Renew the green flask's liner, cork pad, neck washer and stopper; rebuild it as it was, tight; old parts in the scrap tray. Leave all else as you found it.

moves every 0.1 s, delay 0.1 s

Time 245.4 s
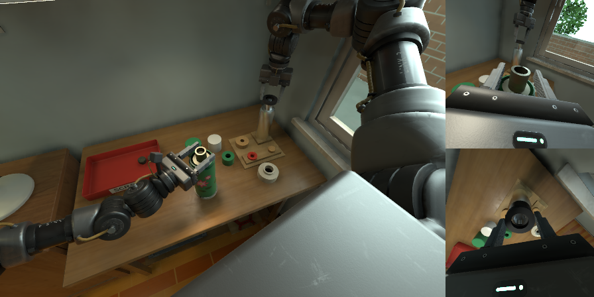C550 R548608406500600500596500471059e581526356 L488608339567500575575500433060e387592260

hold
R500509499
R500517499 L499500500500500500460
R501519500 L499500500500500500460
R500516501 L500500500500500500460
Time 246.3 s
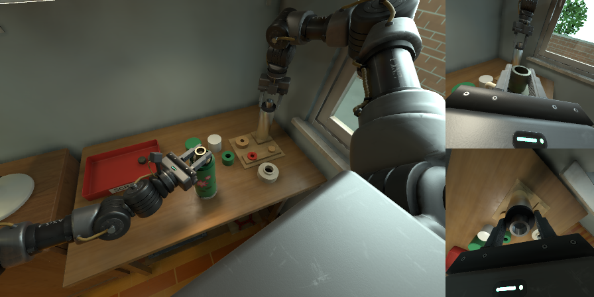C550 R548617406500600500596500471065e581531357 L488608339567500575575500433034e386592260

L500500500500500500490
L500498500
L500490500
L500478500
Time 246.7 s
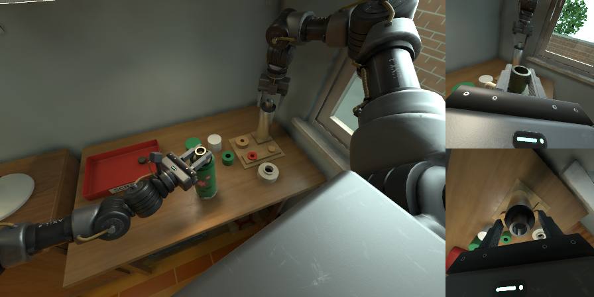C550 R548617406500600500596500471074e581531357 L488607339567500575575500433034e386591260

L500466500e493475508
R500498499 L500458499e492467510
R500490499 L500452499
R500480500500500501528 L500452499
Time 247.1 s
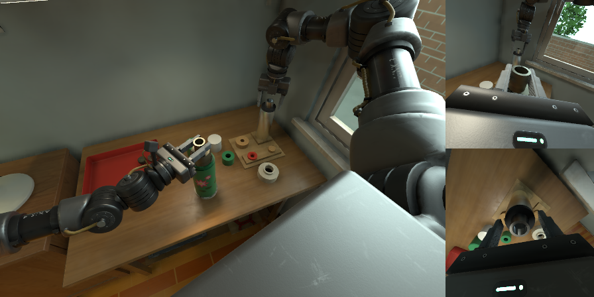C550 R549616406500600500596500471074e581530357 L488593339566500575575500434034e383579264

R499477499500501501500 L500453499
R498479498500504500500 L500452500
R494487494500512499500 L500454500e496458505
R489494488500519500500 L500456500e498456505
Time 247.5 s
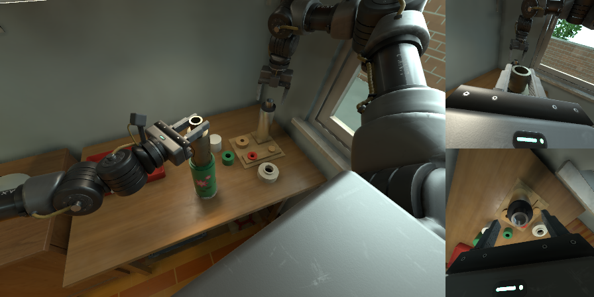C550 R548608406500600500594501466100e581526356 L488573339567500575575500433034e381563266

R481499478500525500500e504497498 L499464500500501501500
R472500469500527500500e502492497 L499475499499502503500
R464500461500527500500e497491499 L495488499498504509500
R462502457499525500500e495497501 L488503500495507514500
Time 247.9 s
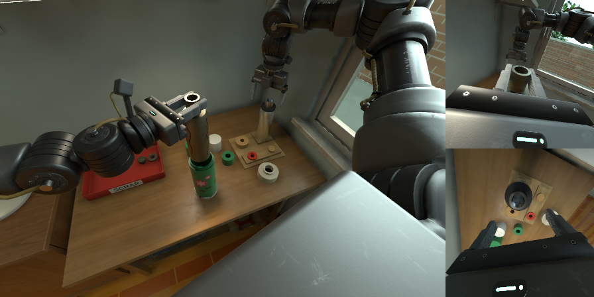C550 R539607395500600501576500436102e582524355 L487560339568503573573502432034e379546266

R460502457499523501500e489495502 L477515502494509518500
R461502459500522500500e484491502 L468525503493509520500
R461502458500522500500e479492503 L461533504492509520500
R461501457499521500500e476494504 L458537504492509519500
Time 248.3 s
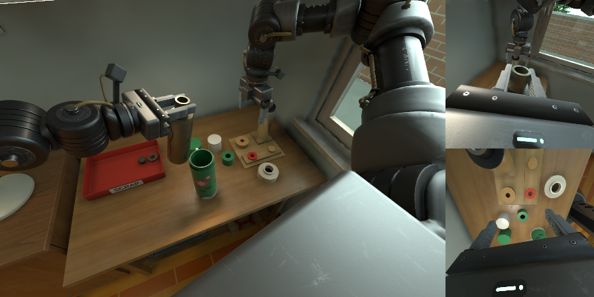C550 R523608377500600501551501414102e576521356 L477568339572528563562512423034e376533259

R461502457499521501500e472497505 L457541504494509518500
R460501458499521501500e468497505 L458542505494508517500
R461502458499522501500e463497504 L459544506494507516500
R461501457499523500500 L460544506494507516500
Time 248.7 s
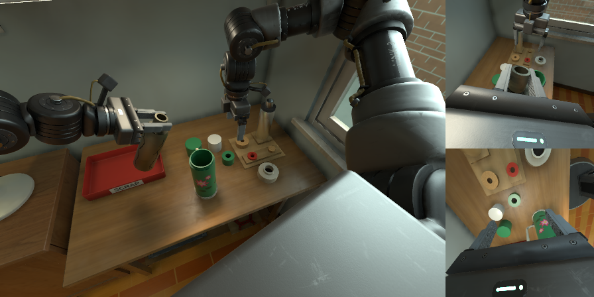C550 R507609360500600501522501403102e563520357 L459585341569552550548518414034e375530258

R461501457499525500500 L461544505495507515500
R462501459499527500500 L462544505495507515500
R466501464500529501500 L462546505494507516500
R472502470500530501500e465498496 L464546505494507516500
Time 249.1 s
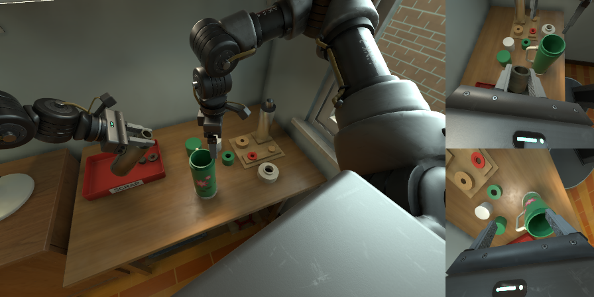C550 R491609342500600500485501401102e544519357 L443604343561569538535520408034e379532262

R482503481499527501500 L465547506494507517500
R491503489499523500500 L466548506494508517500e523512523
R497502496499514500500 L467549506494508519500e526519525
L468551506493508520500e530527527
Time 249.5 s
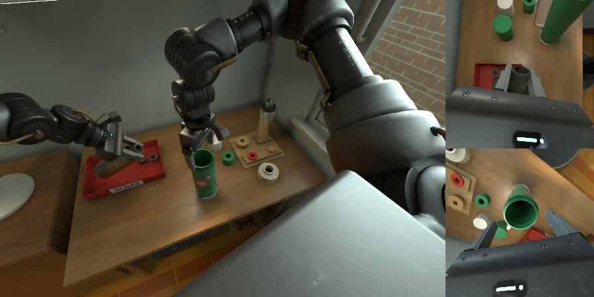C550 R484610335500600500451500413102e537519356 L428624346547585525519518403034e387537271

R500499500 L469551505492510522500e539531530
L472549504491511524500e548531533
L478539503492511525500e555526529
L486528502493510523500e553524523
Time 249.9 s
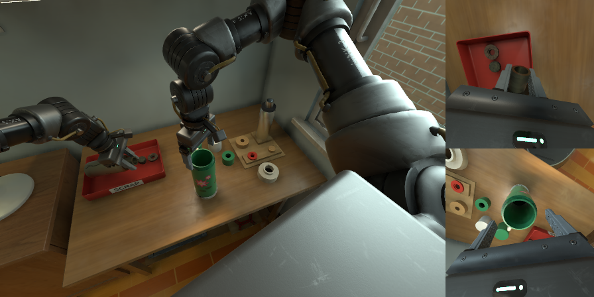C550 R484610335500600500450500414102e537519356 L416645347521597508500508400034e406550284

L492524500495507518500e543524516
L496525499496504511500e531525509
L497522500e518522504
L500522500500501502500
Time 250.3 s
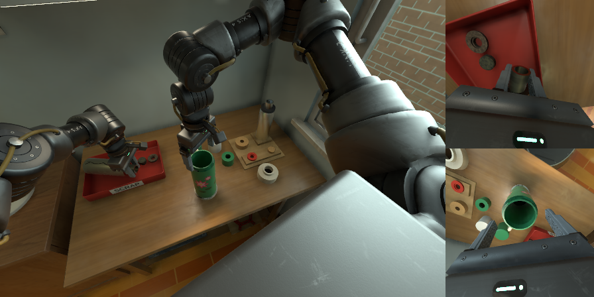C550 R484610335500600500450500413102e537520356 L412656348501600500490500400034e419560288

L499513500
L501509499
L500504500
L501504500500500501500
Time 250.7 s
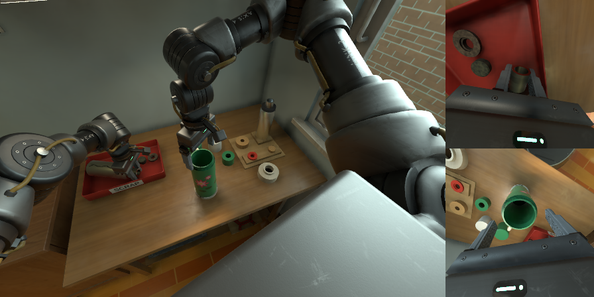C550 R484610335500600500450500413102e537519356 L412661348501600500490500401034e420564288

L500503500
hold
hold
hold
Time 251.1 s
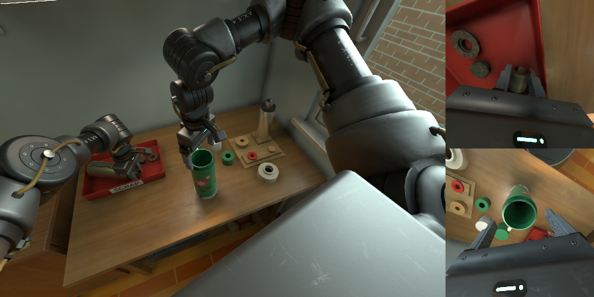C550 R484610335500600500450500413102e537519356 L412662348500600500490500401034e421564289

hold
L500500500500500500500
hold
hold
hold
L500499500
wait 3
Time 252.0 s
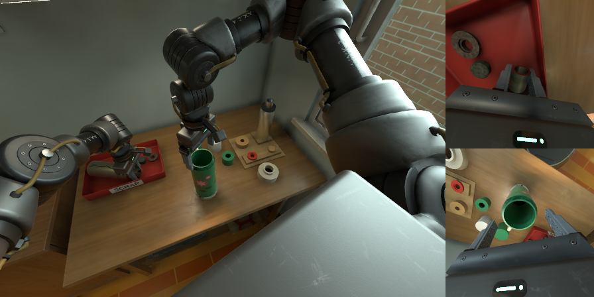C550 R484610335500600500450500413102e537519356 L412661348500600500490500401034e421564288

R500501499 L500499500500500501517
R500509500 L500500500500500500500
R500518501
R500530501
R500539500
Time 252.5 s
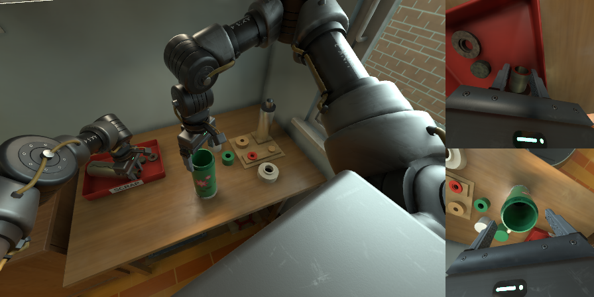C550 R484615335500600500450500413102e536525358 L412661348500600500490500401051e421564288

R500541500
R500536500 L500498499
R500526500e494517502 L500490499
R500517499 L499481499
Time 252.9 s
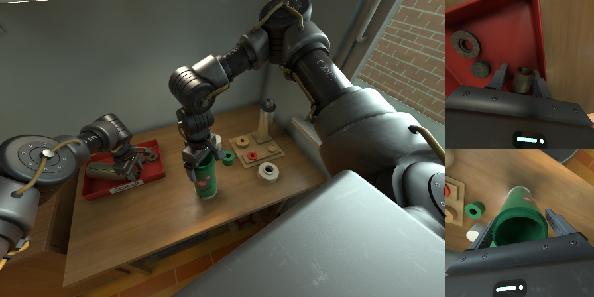C550 R484631335500600500450500413102e532536359 L412661347500600500490500401051e420562288

R500508499 L500472500
R500502499501500500460 L501468500500500499540
R500500500501500500460 L502474499501498495540
R500500500500500500460 L504486497503495490540
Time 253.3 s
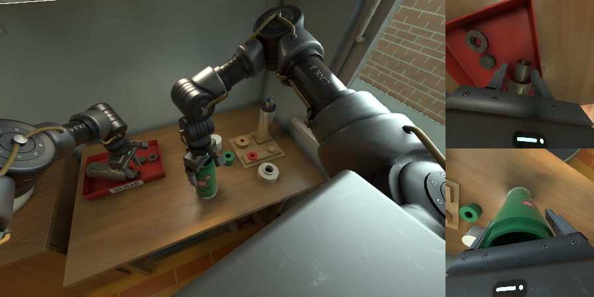C550 R484635335500600500450500413089e531537360 L412650348501600501490501400051e415552287

R500500500500500500460 L509493491507491481540
R500500500500500500490 L517494485510487473540
R499500500500500500490 L526492475512485468540
R499501499500500500490 L534491467512484467530
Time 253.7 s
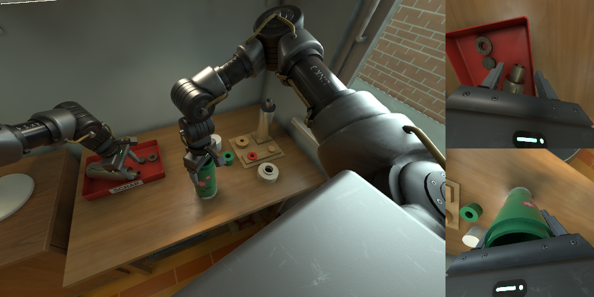C550 R484635335500600500450500413083e532537360 L418646343529595514507512401079e388552273

R500504499 L540489462512484467500
R500508500 L542489462511486469500
R500512500 L544490461511487470500
R500515500500498500500 L545490463511487471500
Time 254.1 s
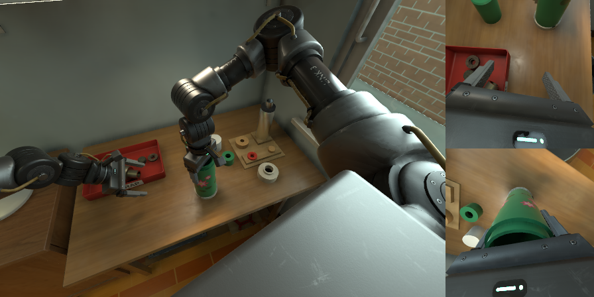C550 R484635336500600500450500413083e532538360 L434642329560570538535520408102e366569248

R500516500500486500500 L546489466510486471500
R500516500500472500500 L546489470510487470500
R500516500500457500500e496506500 L544489476511486469500
R500516500500449500500e496504500 L539489484511486469500
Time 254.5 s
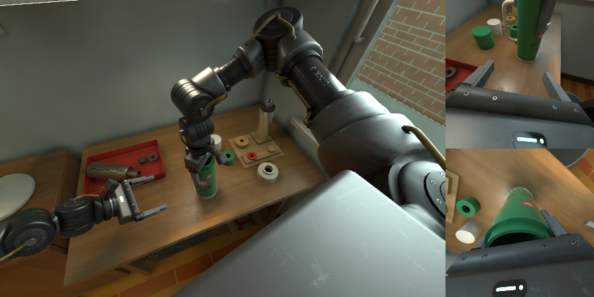C550 R484635336500600500473500404083e531537361 L453637315572535560559514420102e365593228

R500514500500450500500e495503499 L528491494509487473500
R500512500500456500500e497504500 L518494501508490479500
R500510500500460500500e497503500 L508498504505494488500
R500507500500461500500e498500500 L503500502502498495500
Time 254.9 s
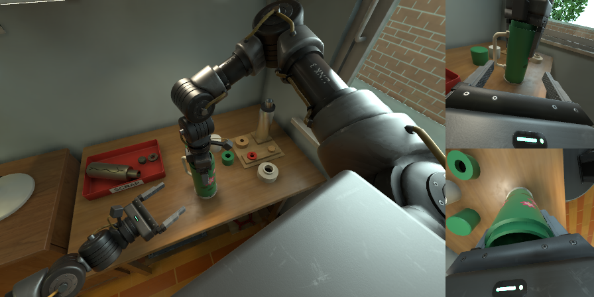C550 R484634335500600500539500408083e531535360 L464633312567502574574501433102e374611220

R500505500500461500500e498497499
R500503500500460500500
R500503500500454500500
R500503500500449500500
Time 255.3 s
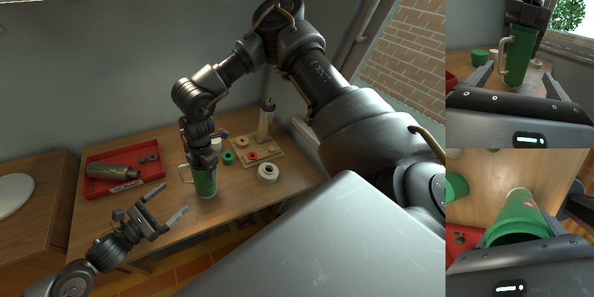C550 R484634335500600500582500443083e531532359 L464632312567500574574500433102e374611220

R500503500500446500500e497496499
R500503500500445500500
R500503500500445500500
R500503500500445500500e496495498
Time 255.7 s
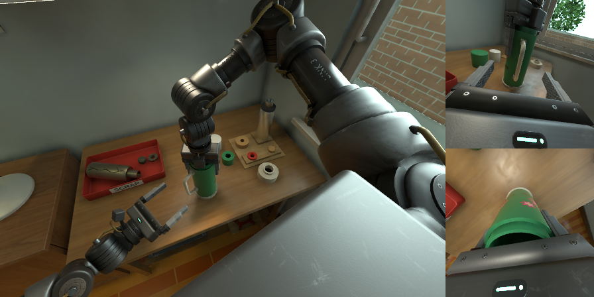C550 R484634335500600500599500517083e530531358 L464633312567500574574500433102e375611220

R500503500500446500500
R500503500500446500500
R500503500500446500500
R500503500500445500500e495495497
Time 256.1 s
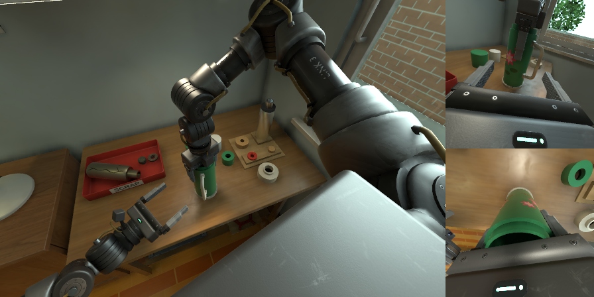C550 R484634335500600500558500581083e528529357 L464633312567500574574500433102e375611220

R500503500500445500500
R499503500500445500500e500504501
R500503500500445500500
R500503500500445500500
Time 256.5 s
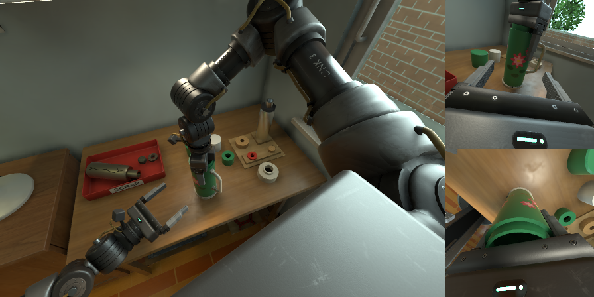C550 R484634335501600500484500599083e528528357 L464632312567500574574500433102e375611220

R500503500500445500500
R500503500500445500500
R500503500500446500500e500503501
R500503500500446500500e501507502
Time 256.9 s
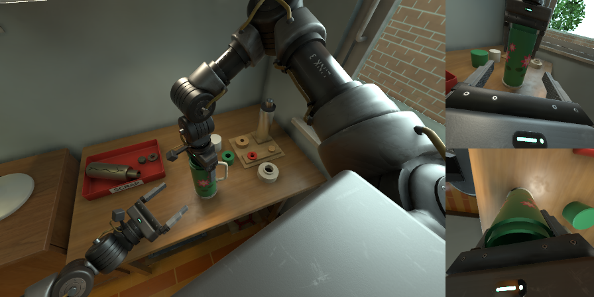C550 R484634335500600500419500558083e528527357 L464632312567500574574500433102e375611220

R500503500500445500500
R500502500500449500500
R500500500500467500500
R500497500500491500500
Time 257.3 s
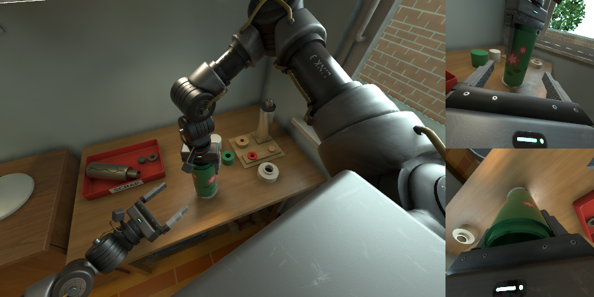C550 R484634335500600500401500489083e528527357 L464632312567500574574500433102e374611220

R500497500500520500500
R500497500500543500500
R500498499500555500500e501502501
R500499499500557500500
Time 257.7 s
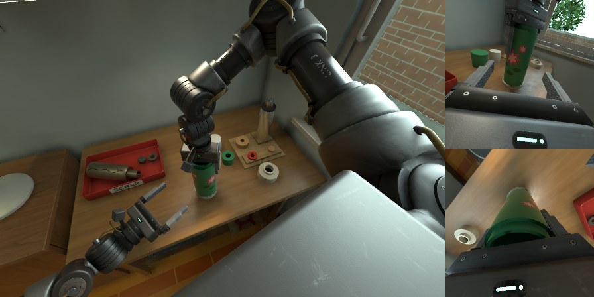C550 R484633335500600500403500526083e529528357 L464632312567500574574500433102e374611219

R500499500500557500500
R500499500500557500500
R500499500500556500500e502503501 L500500500
R500499499500557500500
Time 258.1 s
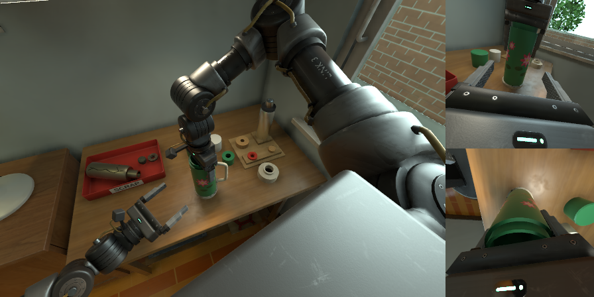C550 R484633335500600500454501589083e530530358 L464633312567500574574500433102e375611219

R500499499501557500500
R500499499500557500500
R500499500500558500500e503504502
R500499500500557500500
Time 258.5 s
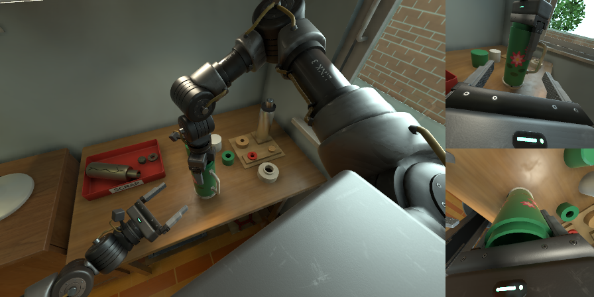C550 R484633335500600500535500594083e531533359 L464632312567500574574500433102e375611219

R500499500500557500500
R500499500500557500500e502504501
R500499500500557500500
R500499499500557500500
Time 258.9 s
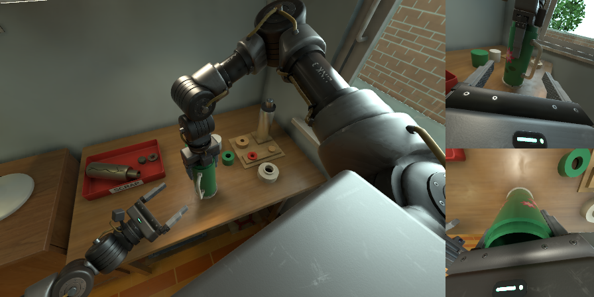C550 R484633335500600500593500538083e532535359 L464633312567500574574500433102e375611219

R500499499500557500500e500500500
R500499500500557500500
R500499500500557500500e500499500
R500499499500557500500
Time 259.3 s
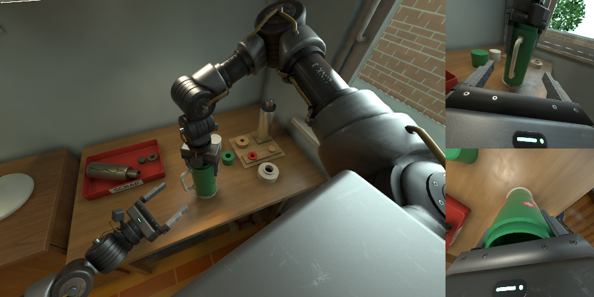C550 R484633335500600500590500457083e532536359 L464632312567500574574500433102e375611219

R500499499500556500500
R500499500499557500500e502504501
R500498500500558500500
R500499500500557500500
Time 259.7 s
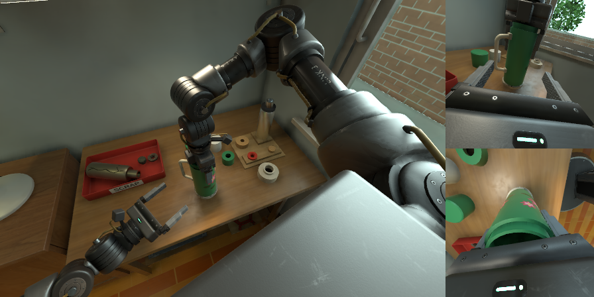C550 R484633335500600500529500404083e533537360 L464633312567500574574500433102e375611219

R500499499500557500500e503504502
R501499500500553500500
R500502500500534500500
R500505500
